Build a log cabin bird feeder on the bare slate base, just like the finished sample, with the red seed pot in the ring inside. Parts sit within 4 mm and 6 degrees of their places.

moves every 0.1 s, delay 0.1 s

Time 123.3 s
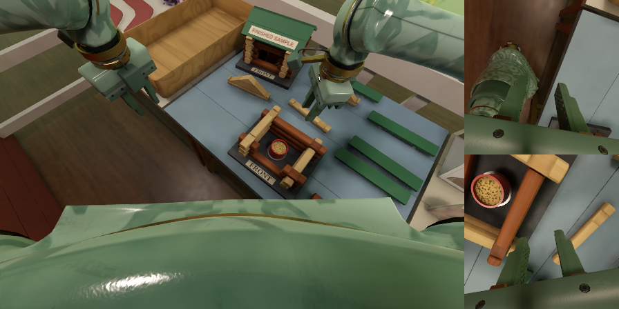C567 R554592323500600500506500600033e619543290 L449582318500600501563500578036e384527288

R512510512500519500500
R512511513500518500500
R512512513500518500500
R513513513500518500500
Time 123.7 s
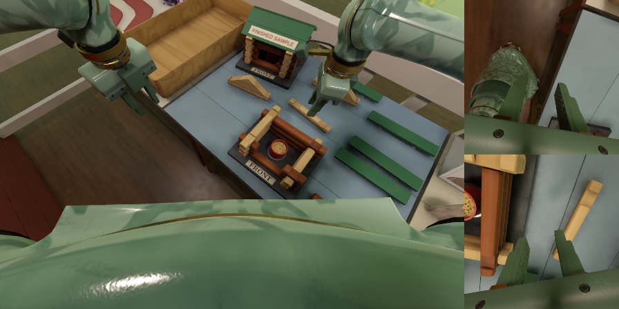C567 R559596329500600500532500595033e620545288 L449582318500600501563500578036e384527288

R513514513500519500500
R513513514500519500500
R512514513500518500500
R512515513501518500500
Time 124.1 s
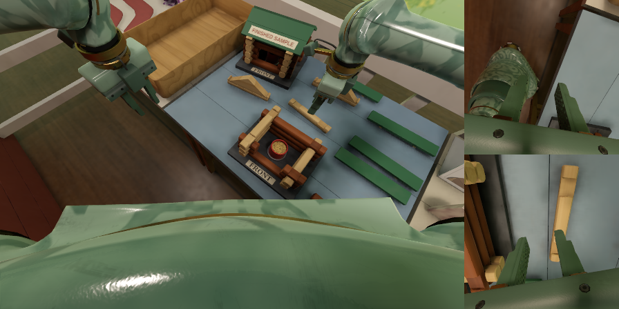C567 R565603335499600499560501580033e620547288 L449582318500600501563500578036e384527288

R511515512501517499500
R509513510500514500500
R506510506500509500500
hold
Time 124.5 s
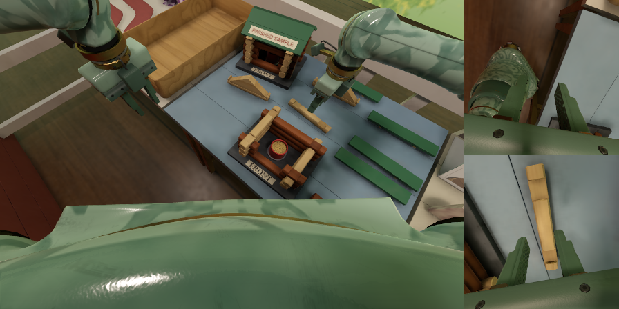C567 R569609339499600500575501566033e620549287 L449582318500600501563500578036e384527288

hold
R500499500
hold
R500505500
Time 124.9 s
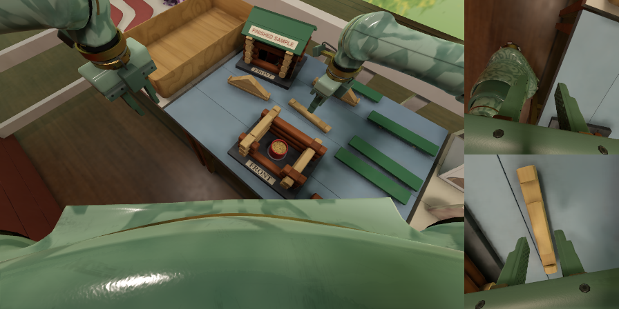C567 R570609340500600500575500566033e620549288 L449582318500600501563500578036e384527288

R499516499500501500500
R499523499
R499523499
R500518499
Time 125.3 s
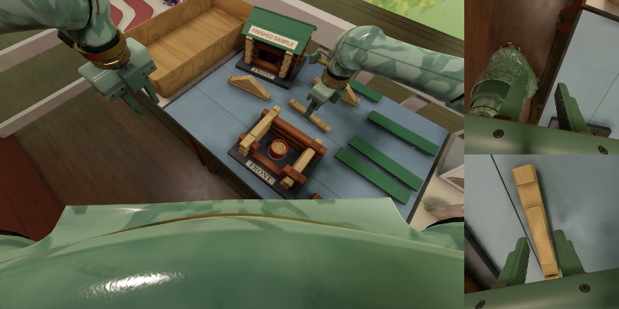C567 R569617340500600500576500565033e618553287 L449582318500600501563500578036e384527288

R500511499501500500500
R500505499
R500502500
hold
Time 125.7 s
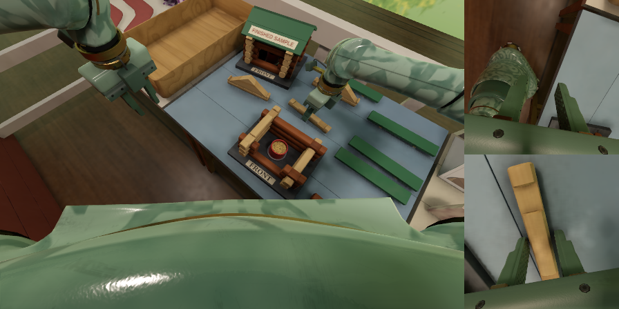C567 R569621340500600500576500565033e618554287 L449582318500600501563500578036e384527288

hold
R500499499500500500467
hold
hold
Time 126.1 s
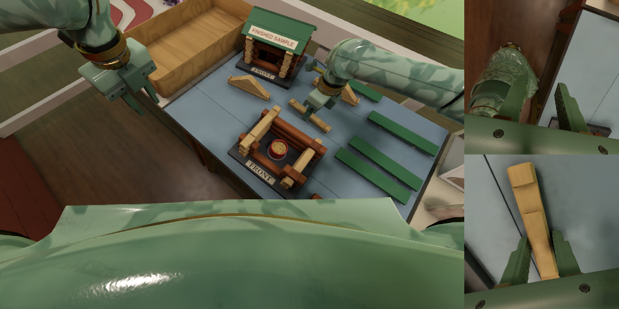C567 R569620340500600500576500565023e618554287 L449582318500600501563500578036e384527288

hold
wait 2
R500487500500499500500
R500474500500498500500
R500463500500496500500
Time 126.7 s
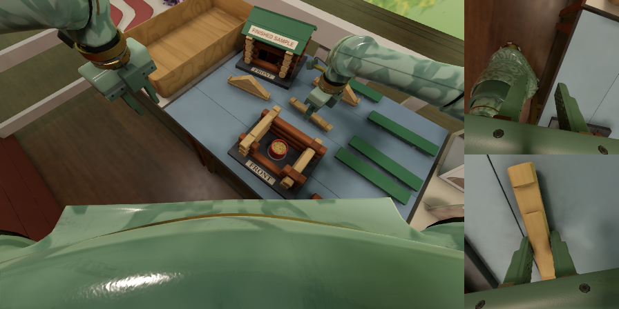C567 R569615340500600501575500567023e619552287 L449582318500600501563500578036e384527288

R500458500499494500500
R500454500499493500500
R500455500500493499500
R500462500500494499500
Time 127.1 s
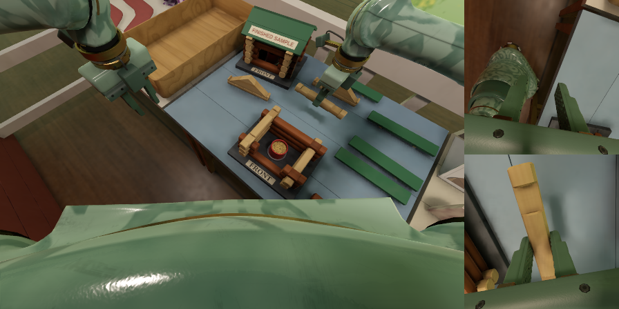C567 R569597340500600501568500573023e620544288 L449582318500600501563500578036e384527288

R500470500499495500500
R500483500
R500494500500499500500
hold
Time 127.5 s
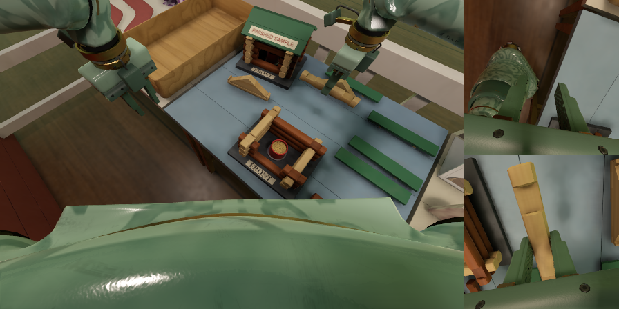C567 R569589340500600500565500576023e620540288 L449582318500600501563500578036e384527288

hold
B500500499
B500502495
B500505488
B500507480
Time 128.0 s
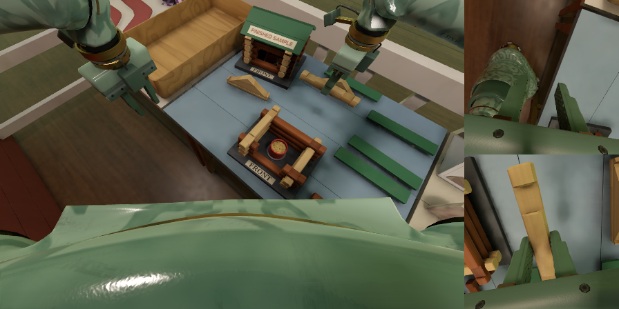C567 R569589340500600500565500576023e620540288 L449582318500600501563500578036e383527288

B500510473
B501512467
B501514460
B501516454
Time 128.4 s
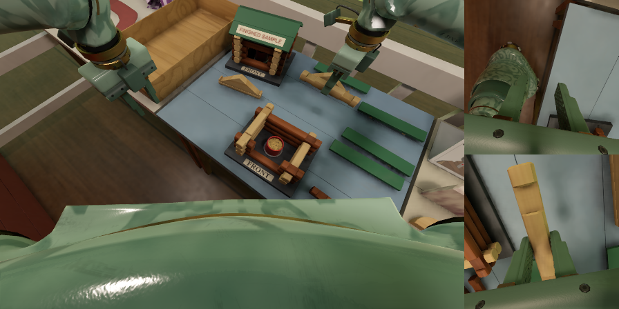C567 R569589340500600500565500576023e620540290 L449582318500600501563500578036e383527286

B501519449
B501521443
B501523437
B501524432
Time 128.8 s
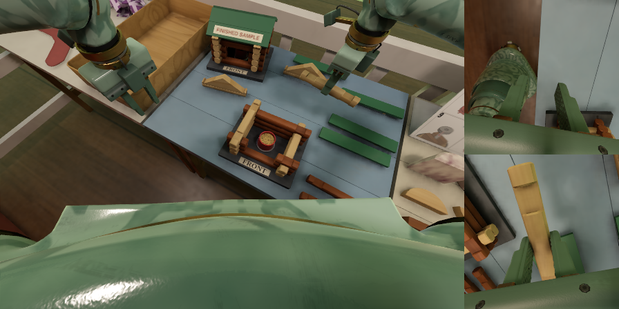C567 R569589340500600500565500576023e620540291 L449582318500600501563500578036e383527285

B502525428
B502527425
B502528422
B502529419
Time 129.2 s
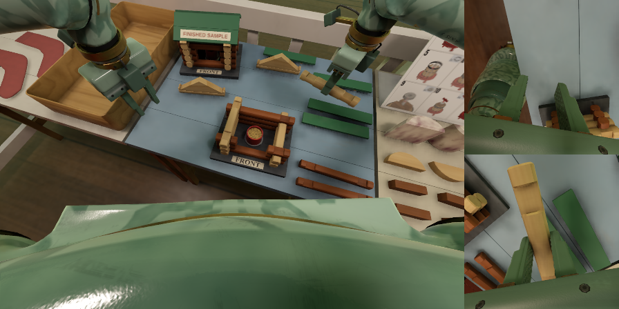C567 R569589340500600500565500576023e620540292 L449582318500600501563500578036e383527284

B502530416
B502531415
B502531414
B503532412
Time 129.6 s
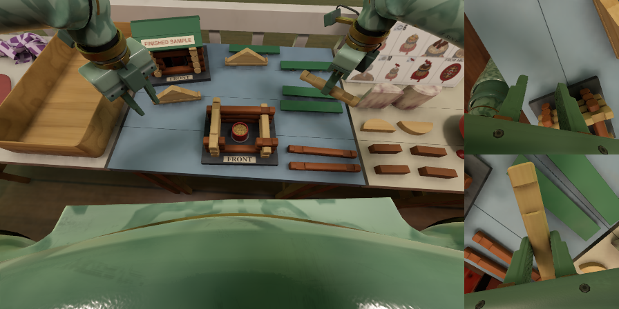C567 R569589340500600500565500576023e620540292 L449582318500600501563500578036e383527284

B503531413
B502531414
B502530415
B502530417
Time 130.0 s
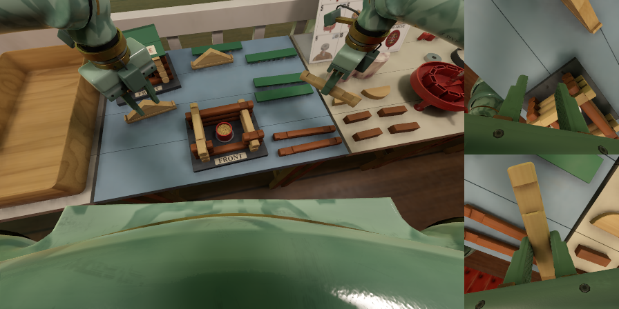C567 R569589340500600500565500576023e620540289 L449582318500600500563500578036e384527288

B502530418
B502528422
B502527424
B502526428
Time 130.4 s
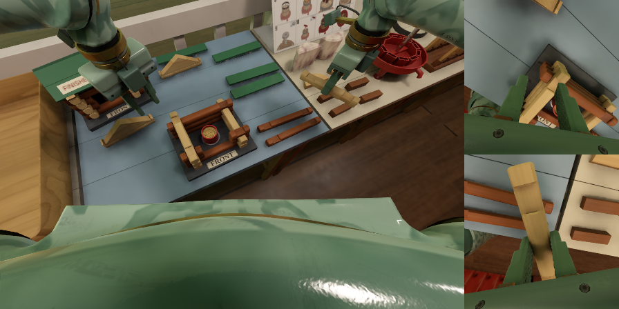C567 R569589340500600500565500576023e620540288 L449582318500600500563500578036e384527288

B502524433
B502523437
B501521443
B501519448
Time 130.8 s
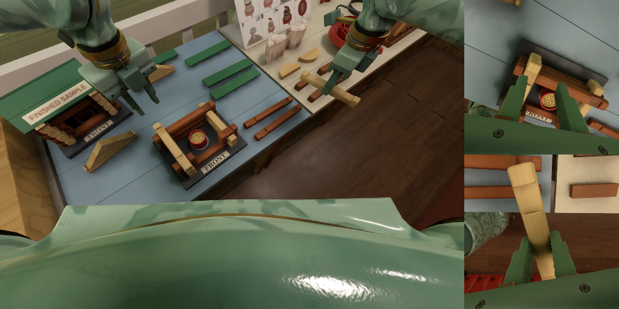C567 R569589340500600500565500576023e620540291 L449582318500600500563500578036e383527286

B501516454
B500514459
B500512466
B500510473
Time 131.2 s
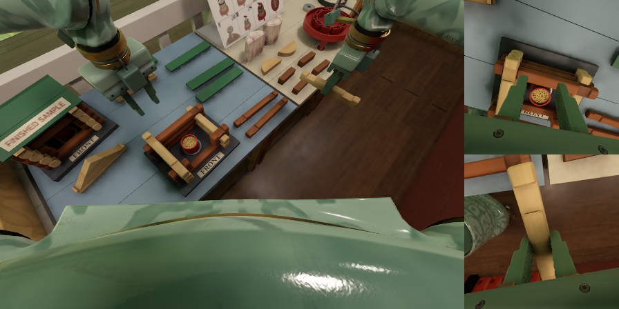C567 R569589340500600500565500576023e620540288 L449582318500600501563500578036e383527288

B500508480
B500505486
hold
hold
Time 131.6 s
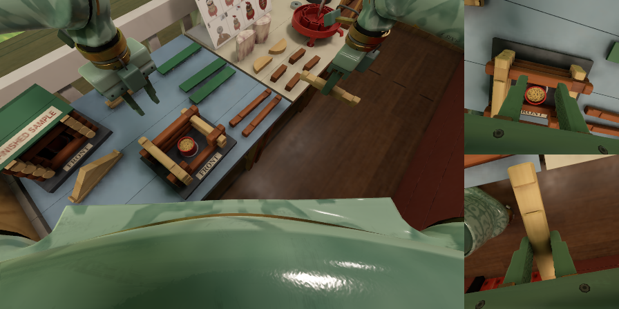C567 R569589340500600500565500576023e620540288 L449582318500600501563500578036e384527288

hold
hold
R486495497 L489497499
R472492493 L477496498
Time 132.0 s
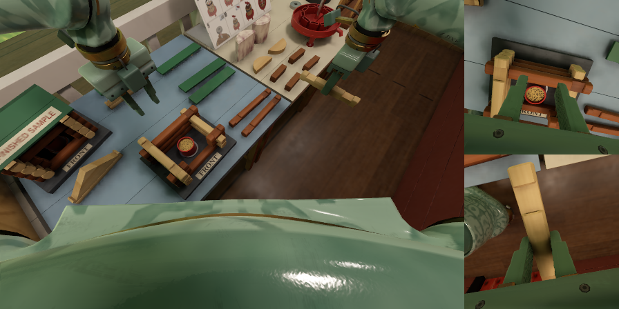C567 R567589339500600500565500576023e619539289 L447582317500600500563500578036e382527286

R458491490 L465497498
R450493489 L461499497
R448495489500499500500 L465501498
R448497488 L474503498499500500500
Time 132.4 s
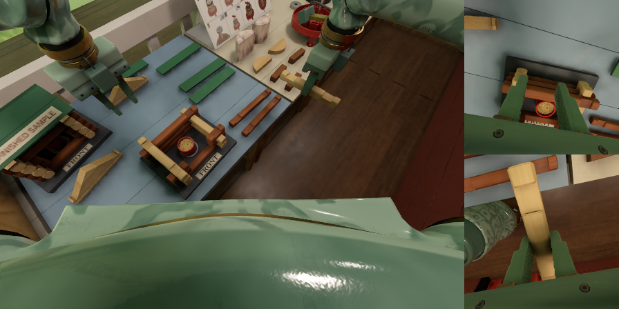C567 R545586335501600500564499577023e610537299 L432581317500600501563499578036e374529275

R447498488 L485502499
R447500488
R447502488
R448503489e458502518
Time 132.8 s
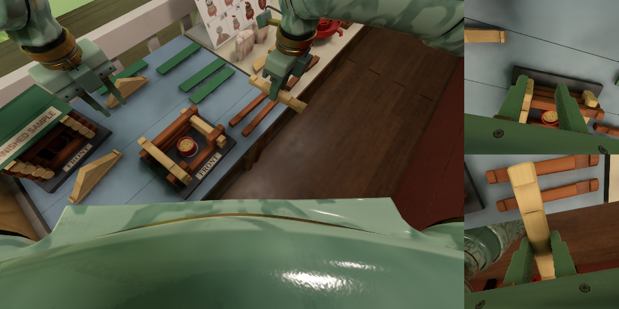C567 R525586330501600500564500577023e594534309 L429582317500600500563500578036e372530272

R447504488500499501500e456504516
R448505488e455504513 L500500499
R448507489
R448508489
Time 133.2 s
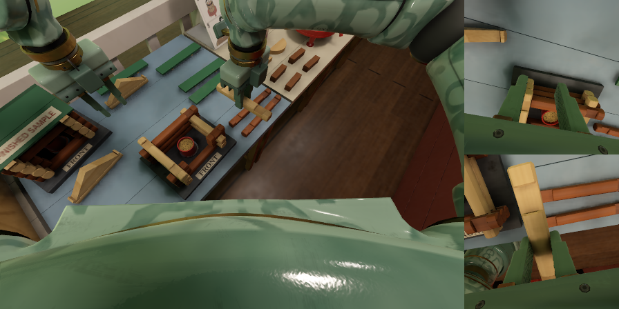C567 R503589326501600500564500577023e574535314 L429582316500600500563500578036e372530272

R448510489
R450512490501499501500
R458513491
R468512493
